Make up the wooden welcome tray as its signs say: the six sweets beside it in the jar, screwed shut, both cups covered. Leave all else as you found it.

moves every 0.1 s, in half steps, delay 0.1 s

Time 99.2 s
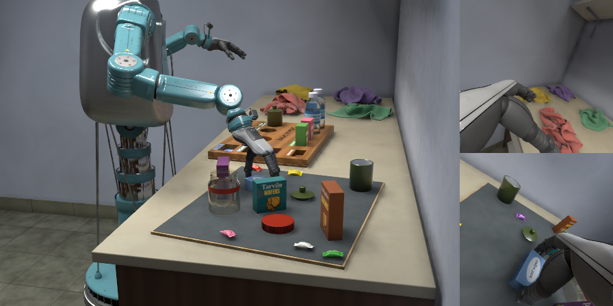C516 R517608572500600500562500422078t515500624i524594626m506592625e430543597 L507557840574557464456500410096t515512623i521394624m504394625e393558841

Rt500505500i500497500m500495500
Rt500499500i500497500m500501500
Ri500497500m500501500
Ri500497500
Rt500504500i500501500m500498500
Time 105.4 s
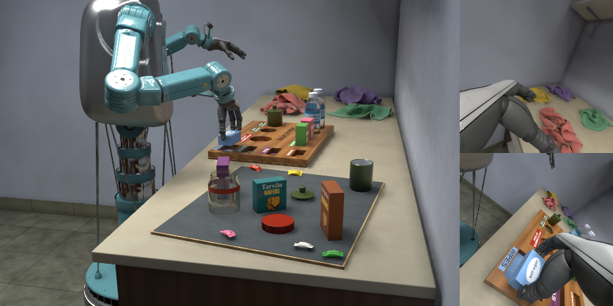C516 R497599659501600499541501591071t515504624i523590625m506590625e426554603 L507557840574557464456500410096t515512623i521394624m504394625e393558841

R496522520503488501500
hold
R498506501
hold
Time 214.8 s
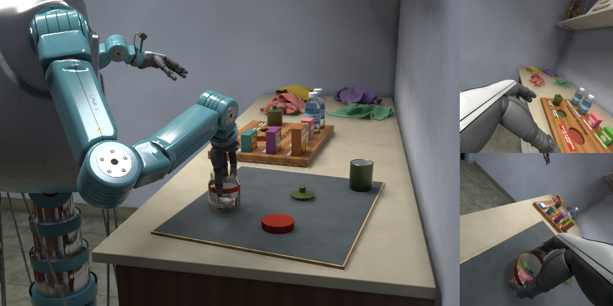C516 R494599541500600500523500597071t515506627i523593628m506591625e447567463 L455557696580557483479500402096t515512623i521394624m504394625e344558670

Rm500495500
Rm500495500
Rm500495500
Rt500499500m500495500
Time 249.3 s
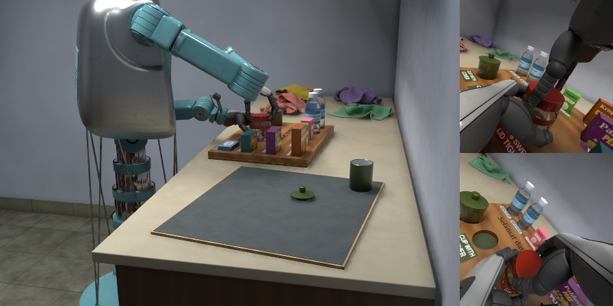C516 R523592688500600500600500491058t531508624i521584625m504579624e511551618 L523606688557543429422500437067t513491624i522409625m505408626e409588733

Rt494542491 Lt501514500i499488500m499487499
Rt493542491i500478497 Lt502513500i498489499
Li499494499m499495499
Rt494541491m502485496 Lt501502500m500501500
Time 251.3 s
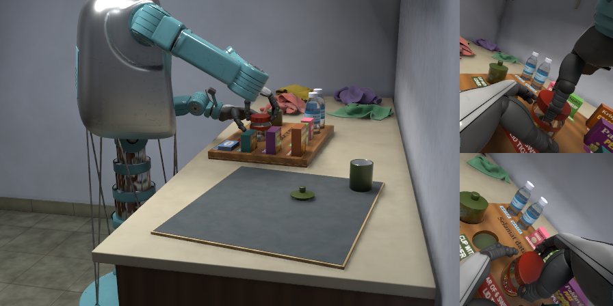C516 R523592688500600500600500491066t516505624i525586626m505585625e511552619 L518601694558543430423500436091t515506624i521401625m504400625e405588737

R500488500t500491499i500509500m501509500 L473474533
R500472498t500493500i500509500m501509500 L480482524e486496533
R506460489500498500500t500497500i500505500m501505500 L489486526
R515462473t500504501i500500499m500498500e511472472 L494488536500496500500
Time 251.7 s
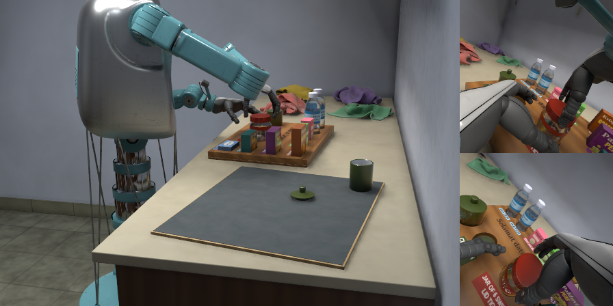C516 R523589688500600500600500491082t515498624i524596626m506594625e512551619 L513596700558543430423500436091t515506624i521401625m504400625e400588745

R529470446500496500500t500505500i500497500m500496500 L496486556500492502500
R539482422500494500500i500496500 L495480576502490502500
R546492406500494500500t500506501m500497500 L494474592502488502500
R549496402500492500500t500501500i500500499m500499500 L494472601502486502500e486486557
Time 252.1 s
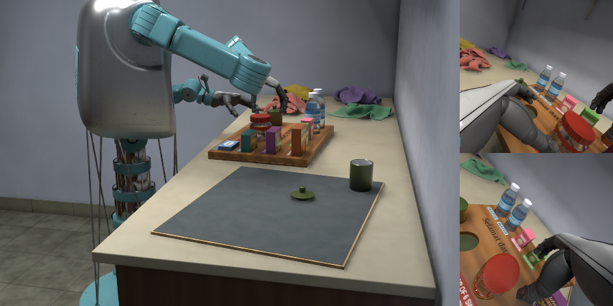C516 R530583675500600500600500494074t516502624i524592626m506591625e512545607 L512592714561544434427500432091t515506624i521401625m504400625e398586752

R549498402500492500500i500499500 L490472603503484504500e484482556
R549498402500490500500m500501500 L488470604505482503500e481480550
R551498401500490500500 L484470602505480503500e478480545
R551498401500490500500 L482472601503480504500e477478543
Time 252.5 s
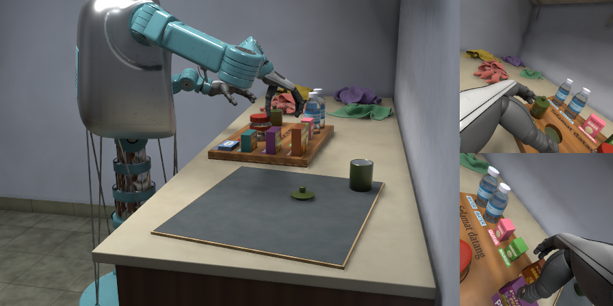C516 R541583654500600500600500501073t515503624i524591626m506590625e505537584 L510586736568547443435500424091t515506624i521401625m504400625e394582764

R549498402500490500500 L479472599503480504500e477476541
R549498402500490500500 L477472600503478506500e475474539
R549500402500490500500 L473472598503478506500e474470537
R549498402500490498500 L471472599503478504500e472468538
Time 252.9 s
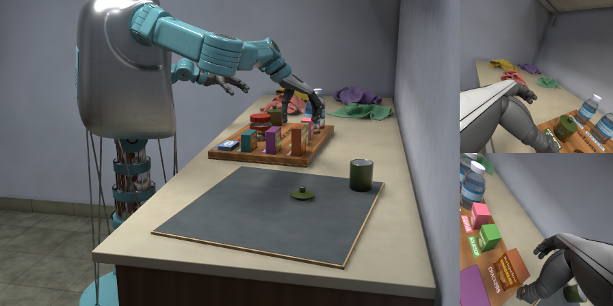C516 R551582634499600500600501509073t516503624i524591626m506591625e494528568 L505580758574550454447500415091t515506624i521401625m504400625e389577773

R549498402500490498500 L469472597503480504500
R549498402500490500500 L467472597503480506500
R551498401500490500500 L463470596503480506500
R551498401500490500500 L460472595503480506500e463456529
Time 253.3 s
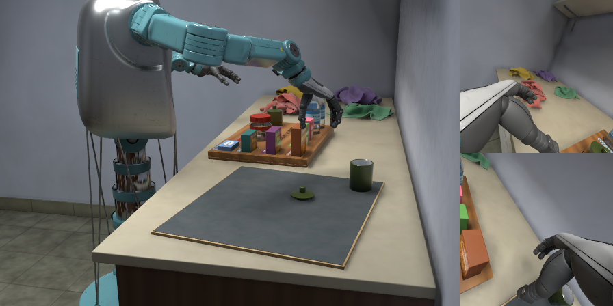C516 R562582613500600500599500516073t516503624i524591626m506591625e485521560 L499574779578553466460500408091t515506624i521401625m504400625e382569782

R549498402500492500500 L458472595503482504500e460452526
R549498402500492498500 L456472593503482504500e459454520
R549502402500490498500 L455474589501484504500
R550506404500490500500 L458474583501486504500
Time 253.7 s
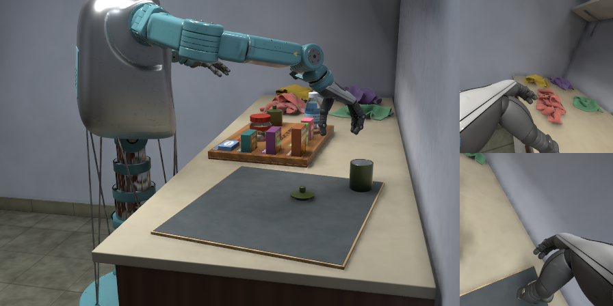C516 R572582592500600501597500522073t516503624i524591626m506591625e483519559 L489568799580556477472500404091t515506624i521401625m504400625e374559787

R545520413498492500500 L467480567502490502500
R539536424498494498500 L476486549502494502500
R525544447498496498500 L487492527
R511542474 L496496509500498500500
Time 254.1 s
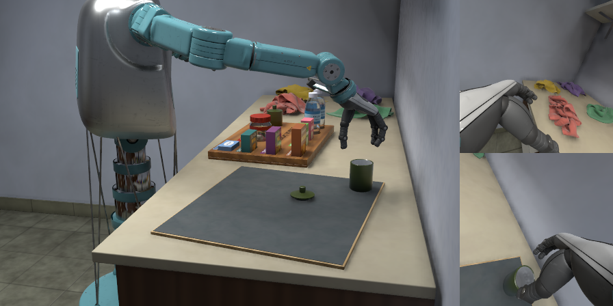C516 R581587574500600501596500527073t515503624i524591626m506591625e488523563 L483564812580557482478500402091t515506624i521401625m504400625e368553788

R504526491
R502510498
hold
R500500500500498500500
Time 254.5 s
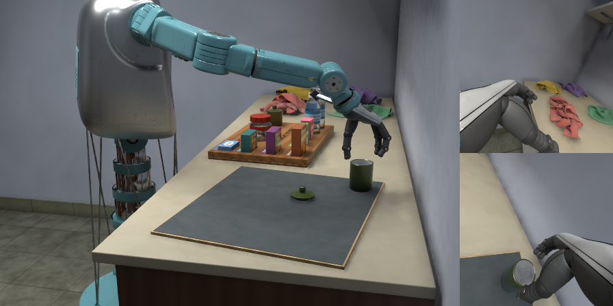C516 R582591572500600500596500528073t516503624i524591626m506591625e490526565 L483564813580557483479500402091t515506624i521401625m504400625e368553788

R500500500
hold
hold
R498510502
R497522505
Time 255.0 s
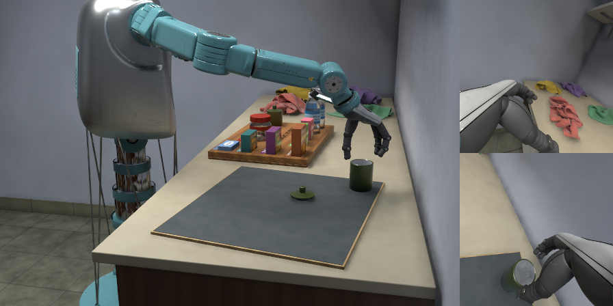C516 R582591572500600500596500529073t516503624i524591626m506591625e490526565 L483564813580557483479500402091t515506624i521401625m504400625e368553788

R497532505
R500536502e508508509
R500534500
R500522498
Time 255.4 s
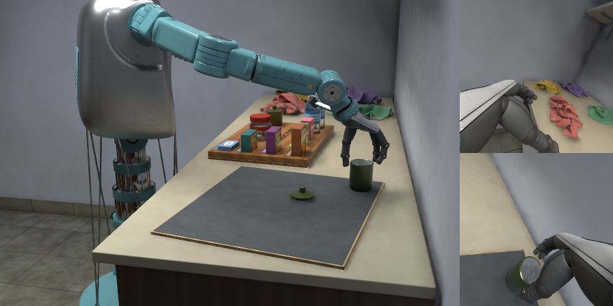C516 R582598573500600500596500529073t516503624i524591626m506591625e491528566 L483564813580557483479500402091t515506624i521401625m504400625e368553788

R500512500
R500504500
hold
Rt500501500i500499500m500498500
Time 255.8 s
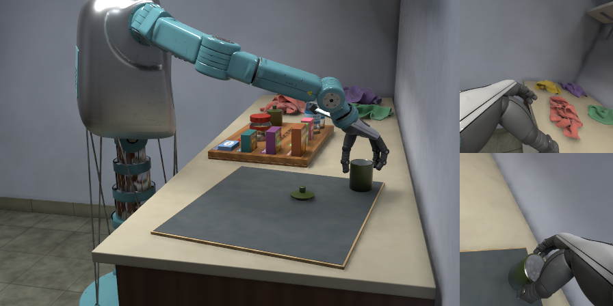C516 R582601573500600500596500529073t516503624i524591626m506591625e492529567 L483564813580557483479500402091t515506624i521401625m504400625e368553788

Rt500505500i500496500m500495500
hold
Rt500505500i500496500m500495500
Rt499504500i500496500m500495500
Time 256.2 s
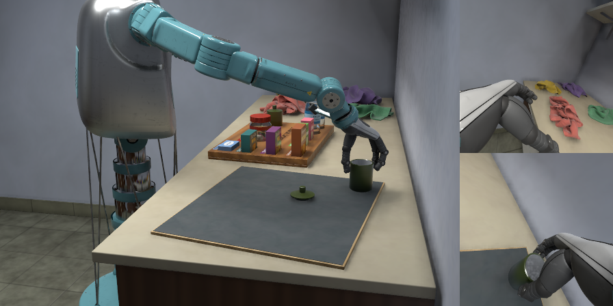C516 R582601573500600500596500529065t516507624i524588626m506586625e492529567 L483564813580557483479500402091t515506624i521401625m504400625e368553788

Rt499504500i500496500m500495500
Rt500504500i500496500m500495500
Rt500504500i500496500m500495500
Rt500504500i500495500m500495500
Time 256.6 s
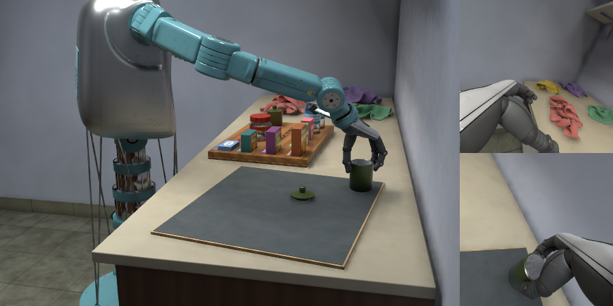C516 R582601573500600500596500529055t515512624i524583626m506581625e492529567 L483564813580557483479500402091t515506624i521401625m504400625e368553788

Rt500499500i500495500m500500499
Ri500495500m500501500
Rt500504500i500499500m500497500
Rt501510499i500498499m500495499
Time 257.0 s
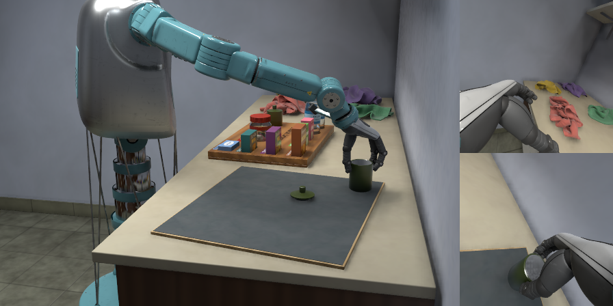C516 R582601573500600500596500529053t515511624i524578626m506580625e492529567 L483564813580557483479500402091t515506624i521401625m504400625e368553788

Rt501515498i499495499m500493498
hold
R502490500t500514499i499493500m500492499
R500476500
R500464500
